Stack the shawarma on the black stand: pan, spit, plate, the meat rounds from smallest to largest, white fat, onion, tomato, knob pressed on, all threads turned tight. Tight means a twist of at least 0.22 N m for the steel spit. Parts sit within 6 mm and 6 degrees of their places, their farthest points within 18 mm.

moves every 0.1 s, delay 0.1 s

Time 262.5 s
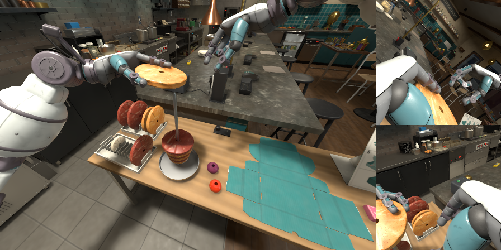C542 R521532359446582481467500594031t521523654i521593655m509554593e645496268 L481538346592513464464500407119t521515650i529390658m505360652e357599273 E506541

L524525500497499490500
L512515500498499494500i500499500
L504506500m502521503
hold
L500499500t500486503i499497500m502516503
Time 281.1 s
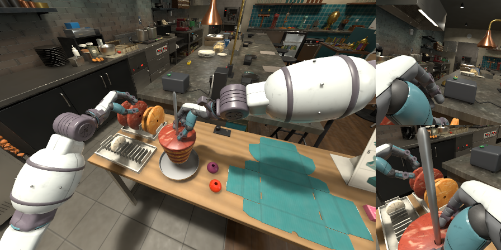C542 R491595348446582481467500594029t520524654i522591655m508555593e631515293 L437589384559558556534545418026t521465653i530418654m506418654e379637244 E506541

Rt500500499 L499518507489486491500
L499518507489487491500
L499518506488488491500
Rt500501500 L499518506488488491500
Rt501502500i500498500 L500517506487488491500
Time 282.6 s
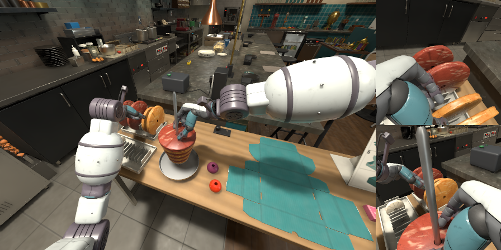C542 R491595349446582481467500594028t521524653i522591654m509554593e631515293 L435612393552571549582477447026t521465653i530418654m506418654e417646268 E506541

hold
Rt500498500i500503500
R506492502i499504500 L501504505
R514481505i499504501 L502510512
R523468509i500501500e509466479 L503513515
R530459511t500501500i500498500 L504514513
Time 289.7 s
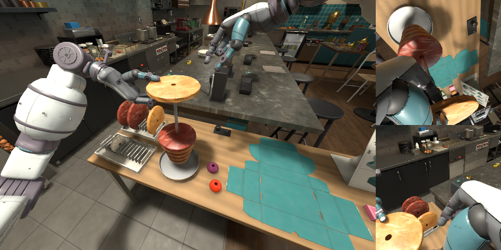C542 R521531359446582481467500594031t521523653i521594655m509554593e645496267 L475550352596478482479403507012t522459652i530427654m506425654e372606286 E506541

L500505500502500504500
L500503500504500508500
L500501500505500512500
L500502500506500513500
L500502500505500512500
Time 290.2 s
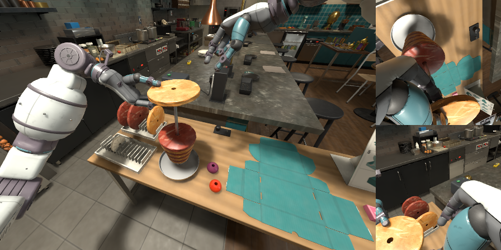C542 R521531359446582481467500594031t521523653i521594655m509554593e645496267 L475553352597488481488401503011t522458652i530426654m506426654e370602287 E506541

L500504500504500509500
L500506500
L500509500501500502500t503482494i499515495m500506497
L500507500t501494498i500505498m500502499
L500504500t500501500i501500500m500499500
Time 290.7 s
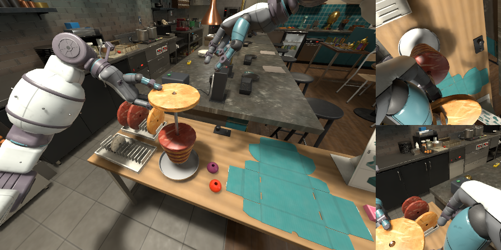C542 R521531359446582481467500594031t521523653i521594655m509554593e645496268 L475556352598501481501400497011t522458652i529426655m506426654e368597289 E506541

hold
Lt500501500i500500499m500499500
Li499499500m500499500
Lt500502500i499497500m500497500
Lt500507500i500493500m500493500
Lt499512501i500490500m500490500
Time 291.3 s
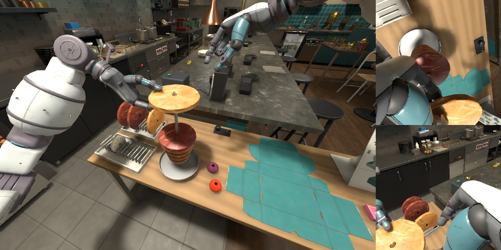C542 R521531359446582481467500594031t521523653i521594655m509554593e645496267 L475557352598502481501400497019t522461652i529422655m506422655e368597289 E506541

Lt499511501i500490500m500490500
Li500494500
hold
R498500499t500501500i500498500 L499500501
R488503496t500504500i501495500 L490500502e498501497
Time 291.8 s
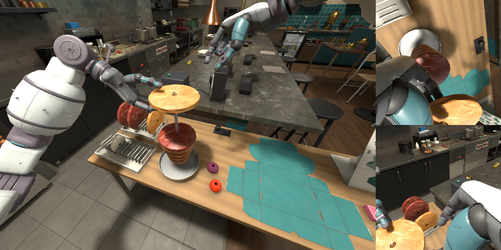C542 R521531359446582481467500594031t521523653i521594655m509554593e645496267 L475557352598502481501400497042t521473653i529411655m506411655e368597289 E506541

R476506492 L479500504500499501500t500497500i500502500m500502500
R463510488t500502500 L468500506502499503500t501496500
R455511485t501511498i501489498m500500498e484496519 L463499508504499507500t501488498i500507499m500504499
R451513482t500502500i500499500m500501500e481498523 L464502510507497512500t500498500i500501500m500501500
R453515483t500506499i500494499m500500499 L470504513509496515500t500502500e479471494
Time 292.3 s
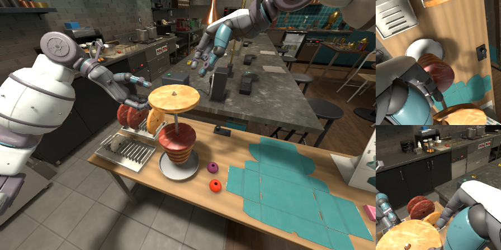C542 R508535354446582481467500594021t522528653i523586654m509554592e640493273 L464557354598507482506400494034t522468653i529414654m506413654e363594286 E506541

R464521487t499496501i499505501m500500501 L471508517510496517500e476465492
R476527491 L468511520510496517500e480469493
R489527496 L465516524510496517500
R497524499 L465518527510496517500
R501525501 L464520529510496518500
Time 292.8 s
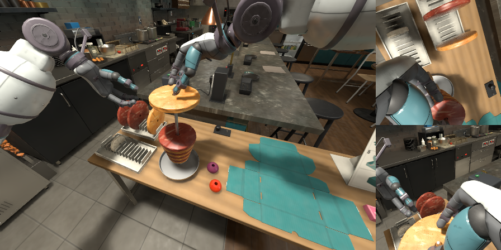C541 R491547348446582481467500594023t521528653i522588655m509554593e632491282 L445564366592539493537410477036t521470653i529413655m506413655e353579282 E506541

R501530500 L464522530510496518500
R501537500e499509507 L463524531510495517500
R500543500 L463525532510495517500
R500545500 L463525533510495517500
R501547500e498519512 L464526533510496517500
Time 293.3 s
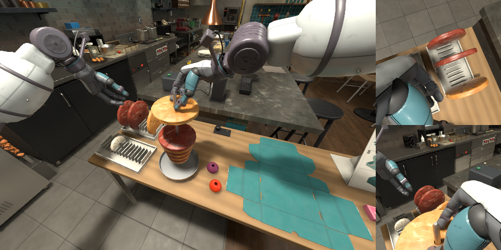C541 R491564349446582481467500594023t522528653i522588655m509554593e631498286 L425577382576565508563430467036t521470653i529413655m506413655e350575280 E506541

R501546501e498520512 L466527533510496517500
R501545501e500524512 L467527532511495518500
R500537500t498499500e501523510 L470527530511495518500
R501529500t498498500i500501500 L473527529511496517500
R501521500t498496500i499503500 L477527527511496517500
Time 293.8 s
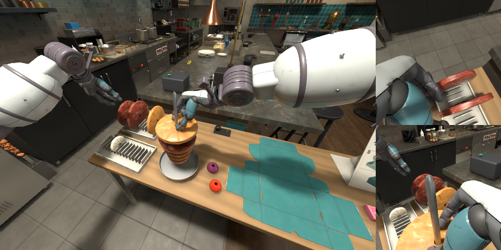C542 R491585348446582481467500594023t522528653i522588655m509554593e631508291 L406591399552582525583459462036t521470653i529413655m506413655e350575279 E506541

R501515501 L481526525511495517500
R500508501t499496500i499503500 L487524521511495517500
L492523518510496517500
L497519513509497514500
L501514508506498510500
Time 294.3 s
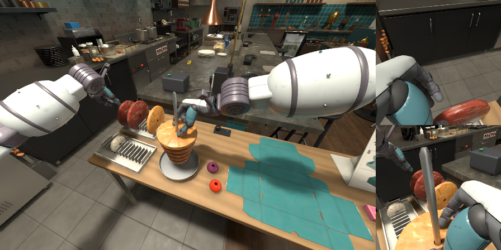C542 R491590348446582481467500594028t521524653i522591655m509554593e631512292 L397602410527587541592489463036t521470653i529413655m506413655e352579280 E506541

L502508504504498505500
Rt499500500 L502503501502499502500
Rt500501500
hold
R501499500t500499500i499502500 L500502501
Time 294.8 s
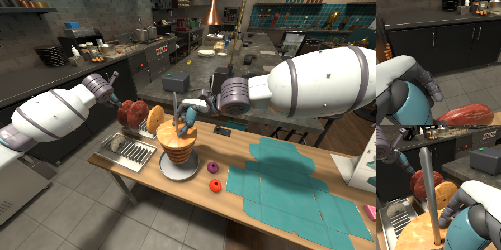C542 R491590349446582481467500594029t521523653i522592655m509554593e631512292 L397606413517587547593500464036t521470653i529413655m506413655e354582281 E506541

R508490503t501499500 L502510505e503501503
R516479506i500501500 L504519510
R524467509 L506525513
R529460510e515475473 L507529514
R532456511e519483471 L506527514
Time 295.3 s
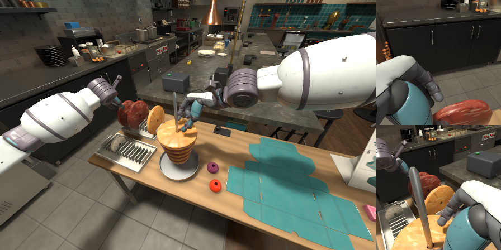C542 R497583351446582481467500595030t521523653i522593655m509554593e634506287 L398613416518587547593500464036t521470653i529413655m506413655e356584283 E506541

R533457511e520496474 L505523512
R532458511e521503476 L504517509
R531457511e518504479 L503512506t500499500i500502500m500502500
R528454510e514500481 L501507504t500496500i500505500m500505500
R523451508 Lm500505500
